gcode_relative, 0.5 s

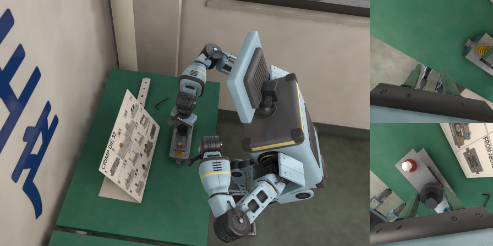R 476 15 974, 0 0 -100, 91 -41 0, 60. L 357 222 977, 0 1 -100, 31 -95 -1, 49. Base. Camera 446 909 2260, 1 -59 -81, -99 -11 6

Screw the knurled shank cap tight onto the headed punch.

T1 G91 G1 X0.0 Y-0.1 Z-0.1 A-0.4 B-0.2 C62.2 S60.2
